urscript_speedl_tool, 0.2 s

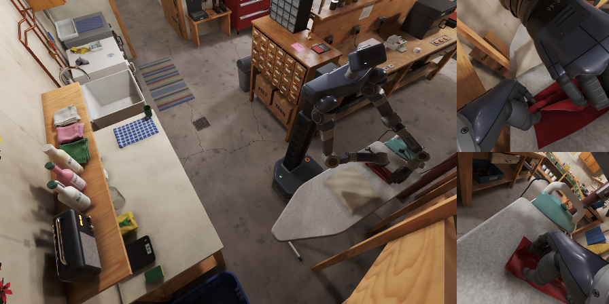R 986 1422 822, 0 100 0, 84 0 55, 37, tips 15 21 124, 21 72 125, 4 73 125, -13 74 122, -28 76 110. L 1049 1422 703, -3 100 -2, 84 4 55, 8, tips 15 -30 124, 16 -63 125, 7 -44 74, -10 -40 66, -22 -39 59. Base. Camera 1467, -3 83 56, 100 4 0

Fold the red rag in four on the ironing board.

speedl(in_tool([0.000, 0.008, 0.001, 0.00, 0.00, 0.00]), a=5) # right
rq_move(119) # right
set_thumb([-0.001, -0.022, -0.001]) # right
set_index([0.000, 0.019, 0.004]) # right
set_middle([0.000, 0.022, 0.004]) # right
set_ring([0.000, 0.010, 0.000]) # right
set_little([-0.004, 0.013, 0.004]) # right
speedl(in_tool([0.003, 0.009, -0.003, 0.00, 0.00, 0.00]), a=5) # left
rq_move(198) # left
set_thumb([0.000, 0.022, -0.002]) # left
set_index([0.000, -0.022, -0.001]) # left
set_middle([0.000, 0.000, 0.000]) # left
set_ring([0.000, 0.000, 0.000]) # left
set_little([0.000, 0.000, 0.000]) # left
set_base([0.000, 0.000, 0.00])
